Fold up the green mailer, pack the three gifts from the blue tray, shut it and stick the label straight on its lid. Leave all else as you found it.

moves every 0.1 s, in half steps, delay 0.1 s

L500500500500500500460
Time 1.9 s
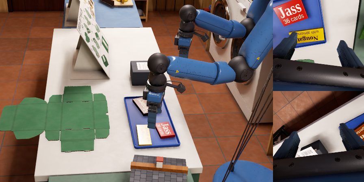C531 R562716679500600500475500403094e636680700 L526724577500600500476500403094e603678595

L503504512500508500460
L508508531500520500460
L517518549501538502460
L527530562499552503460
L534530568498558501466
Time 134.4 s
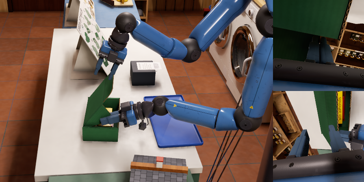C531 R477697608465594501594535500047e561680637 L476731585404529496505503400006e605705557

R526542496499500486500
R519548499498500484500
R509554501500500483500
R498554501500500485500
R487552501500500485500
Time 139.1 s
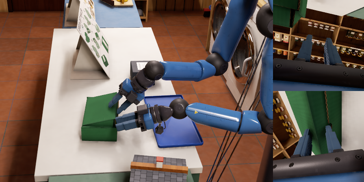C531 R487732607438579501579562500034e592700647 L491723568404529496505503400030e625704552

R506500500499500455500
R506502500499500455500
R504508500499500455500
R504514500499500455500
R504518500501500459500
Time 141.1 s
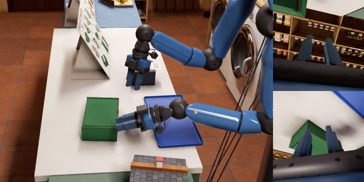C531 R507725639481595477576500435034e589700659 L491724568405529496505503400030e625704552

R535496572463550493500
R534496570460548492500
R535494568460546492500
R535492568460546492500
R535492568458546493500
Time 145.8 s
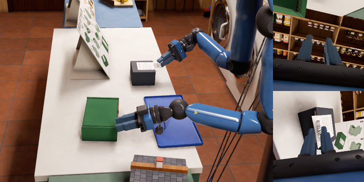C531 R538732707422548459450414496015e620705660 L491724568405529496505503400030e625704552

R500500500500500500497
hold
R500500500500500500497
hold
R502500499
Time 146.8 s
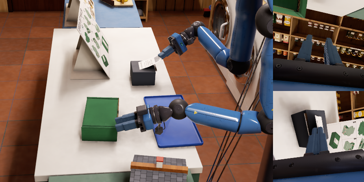C531 R538721707422547459450414496000e619705660 L491724568405529496505503400030e625704552

R481426480
R460450458
R445478436499502503500
R441492422
R443496415500502500500
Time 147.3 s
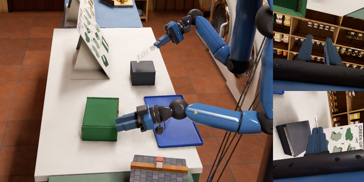C531 R528706696422547460450414496000e621705659 L491724568405529496505503400030e625704552

R446500414500502500500
R448502413
R451504414499504503500
R453506413
R452506411500502500500
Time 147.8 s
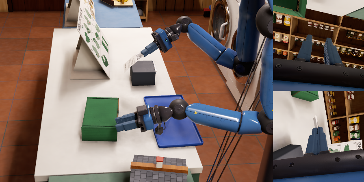C531 R514705674421547461450414498000e626704658 L491724568405529496505503400030e625704552

R450506412500502500500
R452508411500502500500
R452510411500502500500
R452512411500504500500
R452512411
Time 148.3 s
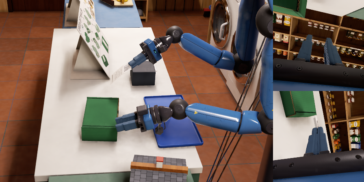C531 R501707649420548463449414499000e623705662 L491724568405529496505503400030e625704552

R454512411
R454512411500502500500
R456510410
R458510409501502502500
R464518413
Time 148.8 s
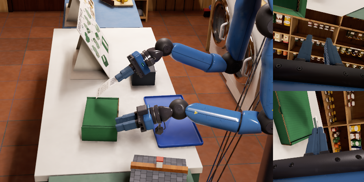C531 R488710625419547465449414500000e610705661 L491724568405529496505503400030e625704552

R470526424500500500500
R482520455
R495508487
hold
hold
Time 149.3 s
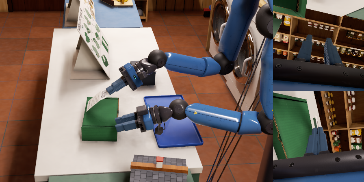C531 R481714609418547466450413500000e602703657 L491724568405530496505503400030e625704552

hold
hold
R500502500
hold
hold
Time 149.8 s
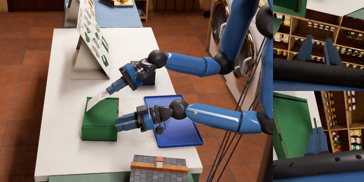C531 R481714609419547466450413500000e602703657 L491724568405529496505503400030e625704552

R500500500
hold
L500500500499502498517
R500504500 L496500501496506495500
R500508500 L494500507493510494500
R501508502 L493500509491510493500
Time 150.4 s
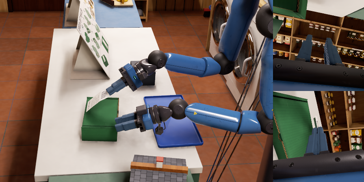C531 R481715609419547466450413500000e602703657 L490724569405532499501500400043e624704552

R503508501 L493500509490512491500
R502514499 L489502511489516487500
R502516499 L486502514485520484500
R502516499 L485502517483524483500
R502514499 L487504516483524483500
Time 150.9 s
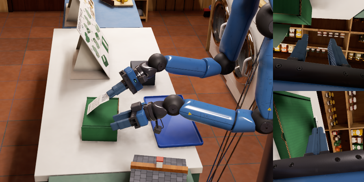C531 R481719609419547466450413500000e603703657 L487725572410543508486490402047e620704554

R500512500 L487502516483524483500
R503514501 L486502519483526483500
R507520502 L483504522478534477500
R509522501 L478504526469542469500
R511524500 L476504527465546466500
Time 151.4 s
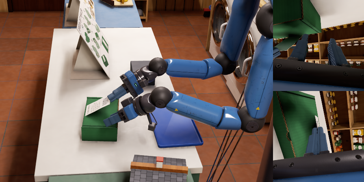C531 R482723609419547466450413500000e604704658 L483726577425562522456477413047e608705556

R511524500 L476506527467546466500
R509524501 L478504526467546466500
R508524499 L477502524465546466500
R508526499 L479502523465546466500
R506524500 L480502525467546466500
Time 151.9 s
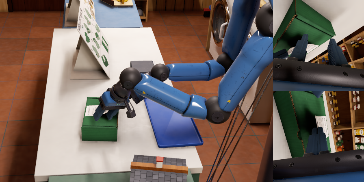C531 R485730609419547466450413500000e607704658 L476727585460589523416475452047e578699560

R504514500 L478502526467546466500
R503504501 L478502530469544469500
L482504546472538472500
L486510562476530477500
L493516574487518488500
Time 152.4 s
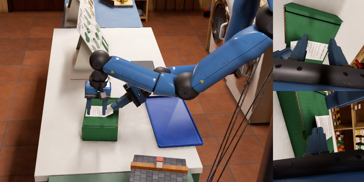C531 R486733609418547466450413500000e608704659 L470729595495600504400495495047e552682570

L500522575495506498500
L502524553
L501524525
L500528506
L500528500
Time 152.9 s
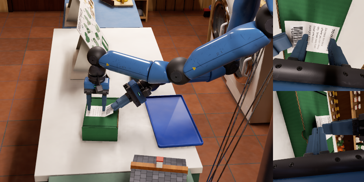C531 R486733609419547466450413500000e608704659 L470735609498600499400498501047e546673580

L500516500
hold
hold
R500496500500500500514
hold
hold
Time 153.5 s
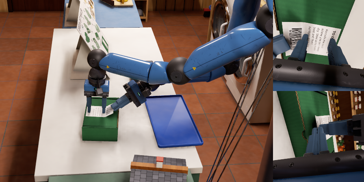C531 R486733609419548466450414500000e608704659 L470737609498600500400498501047e546673580

hold
hold
hold
R506500500
R520498501
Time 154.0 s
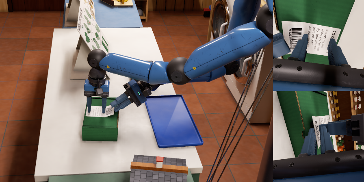C531 R486733609419547466450414500014e608704659 L470737609497600500400497501047e546673580

R529494508
R530488521
R529482536
R531476550
R532474560 L502504499
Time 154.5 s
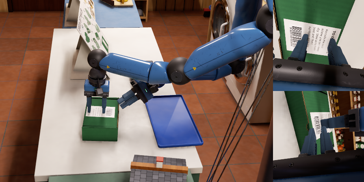C531 R494730614419547466450414500014e616705662 L470737609497600500400497501047e546673580

R532474565 L506494500
R525478548 L514490499
R513488521 L525496499
L525506499
L514514499
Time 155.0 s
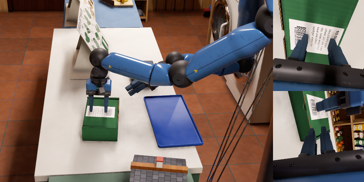C531 R501724627419547466450414500014e626705665 L473736609498600500400498501047e549677580

L504512500
hold
L503502501
L504492500
L513488501
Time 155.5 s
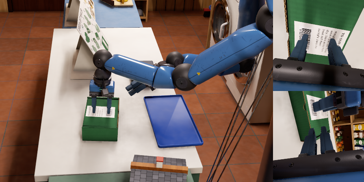C531 R501724626419547466450414500014e626705665 L475737609497600500400497500047e551679579

L526494500
L527506498
L514514499
L502512499
L500508500
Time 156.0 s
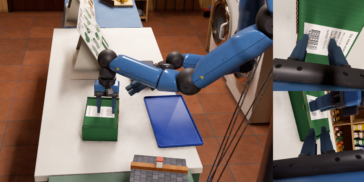C531 R501724626419547466450414500014e626705665 L480737609497600500400497500047e555682578

hold
hold
hold
R504496522500500500526 L516480502503498497500
R511490543 L535458506507496497500
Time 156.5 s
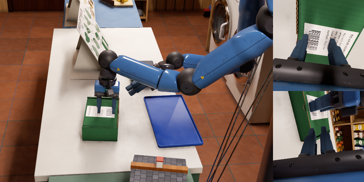C531 R501724627419547466450414500014e626705665 L480737609497600500400497500047e555683578

R515488550 L556462510511494500500
R517488549 L576480513514492499500
R517488549 L585490514516492498500
R515486548 L586496516517492500500
R515490548 L583504514515492500500
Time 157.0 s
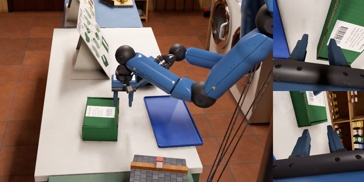C531 R505721641419547466450413500040e632704664 L498730612497599512400498493047e568692574

R513492544 L583508514514492499500
R507494528 L583514514514494499500
L578524512512494497500
L566542508508496499500
R500500500 L550554506
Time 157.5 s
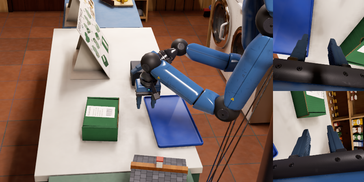C531 R507719648419547466450413500040e634704662 L521735616496597524401500487047e588702567

L527538504
L507512502
hold
hold
L499518503502500499477
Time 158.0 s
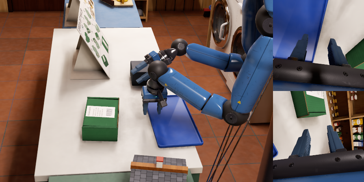C531 R507719649419547466450414500040e634704662 L526741616496597525401500486047e596703563

L500536504
L499536503
L499530503
L501524502
L502518499
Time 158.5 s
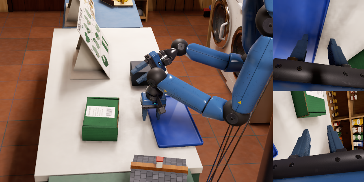C531 R507719648419547466450414500040e634704662 L525749617497596526401500487040e596704563

L502510499
hold
L500502500
hold
hold
hold
L500500500500500500476
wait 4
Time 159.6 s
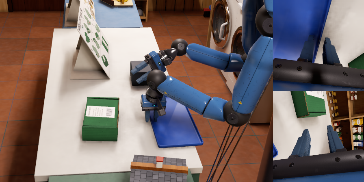C531 R507719649419547466450414500040e634704662 L525751617497596526401500487024e597704563

L496500500
L482500498
L464500495
L448500495
L441500493
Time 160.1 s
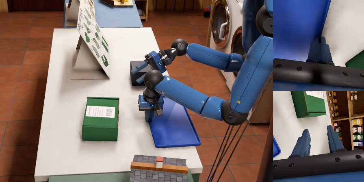C531 R508719649419547466450413500040e634704662 L522751617497596526401500487003e594703564

L439500494
L441500493
L448500495
L457500495
L477500496
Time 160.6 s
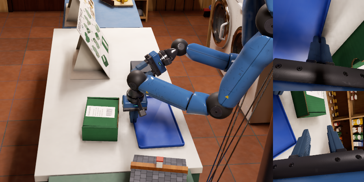C531 R507719649419547466450414500040e634704662 L504751615497596526401500487003e579698568

hold
L500500500
L500500500
L500500500500500500522
hold
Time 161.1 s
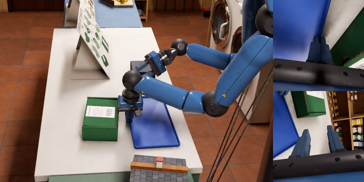C531 R507719648419547466450414500040e634704662 L503751614497596526401500487003e578698569

hold
hold
hold
hold
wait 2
L502496499
